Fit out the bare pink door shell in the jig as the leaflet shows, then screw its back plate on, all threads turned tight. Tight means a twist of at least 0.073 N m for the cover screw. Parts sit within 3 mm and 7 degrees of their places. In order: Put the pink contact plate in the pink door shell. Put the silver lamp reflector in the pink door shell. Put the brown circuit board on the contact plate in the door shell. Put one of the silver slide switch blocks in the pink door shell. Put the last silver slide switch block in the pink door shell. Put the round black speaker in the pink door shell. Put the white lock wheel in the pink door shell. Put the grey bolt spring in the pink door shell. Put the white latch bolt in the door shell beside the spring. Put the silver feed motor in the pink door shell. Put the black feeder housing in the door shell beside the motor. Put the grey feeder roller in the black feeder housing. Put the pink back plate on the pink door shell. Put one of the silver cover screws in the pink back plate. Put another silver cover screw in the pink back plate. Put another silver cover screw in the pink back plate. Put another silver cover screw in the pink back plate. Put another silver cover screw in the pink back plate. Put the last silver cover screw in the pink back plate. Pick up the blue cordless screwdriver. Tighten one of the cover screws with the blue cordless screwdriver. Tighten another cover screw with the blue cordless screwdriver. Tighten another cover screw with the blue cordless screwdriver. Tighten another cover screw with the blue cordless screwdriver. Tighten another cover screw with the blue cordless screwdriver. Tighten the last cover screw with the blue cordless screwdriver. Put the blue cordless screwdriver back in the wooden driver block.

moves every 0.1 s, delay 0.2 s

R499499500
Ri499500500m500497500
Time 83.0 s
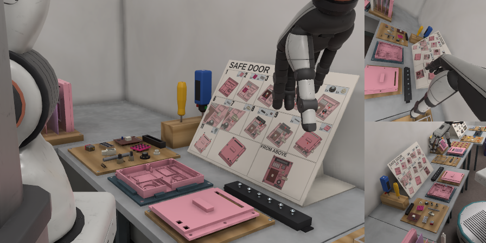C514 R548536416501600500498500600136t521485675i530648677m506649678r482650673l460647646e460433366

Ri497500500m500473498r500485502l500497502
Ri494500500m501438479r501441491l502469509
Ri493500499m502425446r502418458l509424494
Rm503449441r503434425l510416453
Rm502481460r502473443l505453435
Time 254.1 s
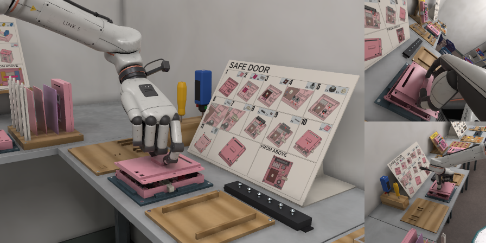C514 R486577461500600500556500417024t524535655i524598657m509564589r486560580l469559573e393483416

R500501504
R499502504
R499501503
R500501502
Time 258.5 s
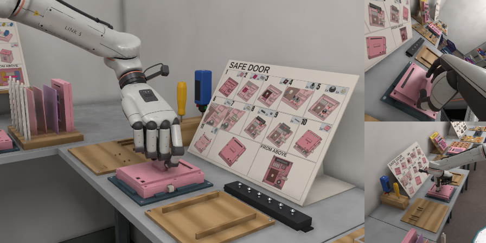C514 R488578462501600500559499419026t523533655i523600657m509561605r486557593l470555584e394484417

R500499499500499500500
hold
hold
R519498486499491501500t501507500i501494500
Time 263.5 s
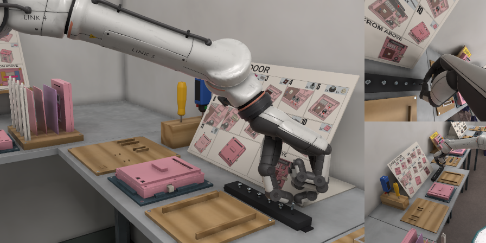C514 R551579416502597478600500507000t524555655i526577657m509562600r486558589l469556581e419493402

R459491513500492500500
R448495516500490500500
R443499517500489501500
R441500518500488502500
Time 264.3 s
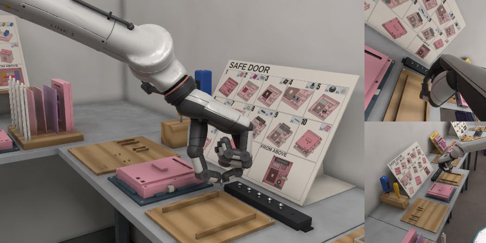C514 R509576430510597478593499537000t524555655i526577657m509562600r486558589l469556580e382477395

R443502518501489502500
R453503515500491502500
R465505511500493503500
R478506507501495503500
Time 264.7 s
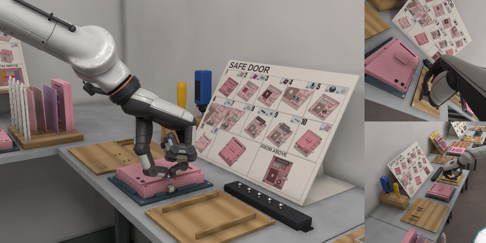C514 R485576437514597480586498552000t524555655i526577657m509562600r486558589l469556580e364475389

R489505504
R496503502
R499501501
hold
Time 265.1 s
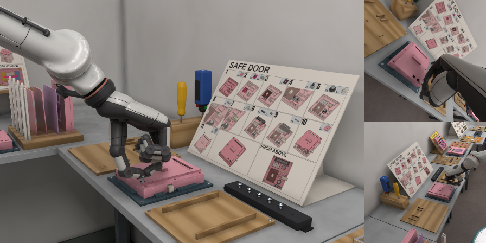C514 R479579439513597481583499556000t524555655i526577657m509562600r486558589l469556580e360475387

hold
hold
hold
hold
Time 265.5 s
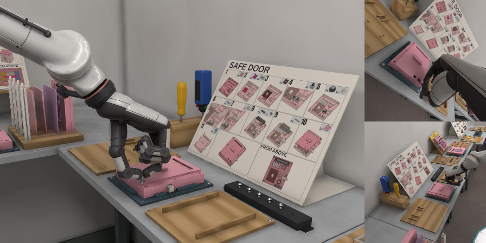C514 R479579439512597481583500555000t524555655i526577657m509562600r486558589l469556580e361475387

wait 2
R501500500
R502501500
R503502501
R504503501
R503503501
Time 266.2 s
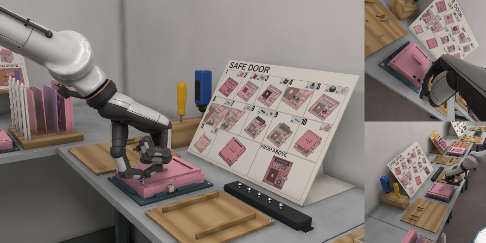C514 R480579440512597481583500555000t524555655i526577657m509562600r486558589l469556580e362475388

R501502500
R499502500
R499503500
R499503500
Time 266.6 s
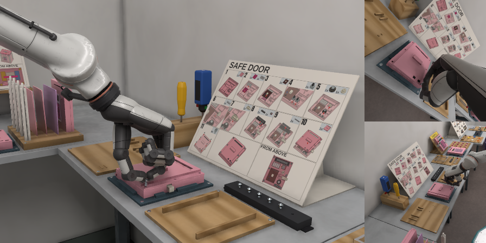C514 R481581440512597481583500555000t524555655i526577657m509562600r486558589l469556580e363475388

hold
R499502499
R500503499
R500502500
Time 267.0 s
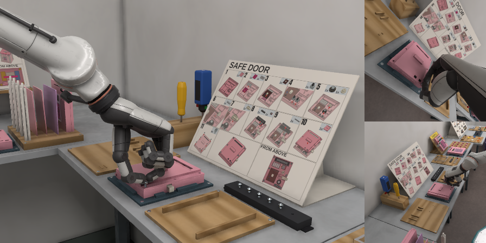C514 R481582439512597481583500555000t524555655i526577657m509562600r486558589l469556580e363475388

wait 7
Rt500501500i500499500
Rt500499500i500501500
hold
Rt500498500i500502500
Rt500497500i499503500
Rt500496500i499505500m500500501r500500501l500500501
Rt500498500m500500503r500500503l500500502
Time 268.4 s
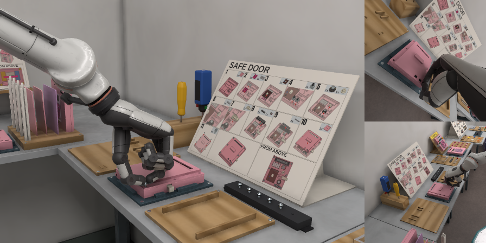C514 R481582439512597481583500555000t524553655i526579657m509562600r486558589l469556580e364475389

Rl500500503
Rm500500503r500500503l501500502
Rt501500499m500500503l501500502
Rr500500502
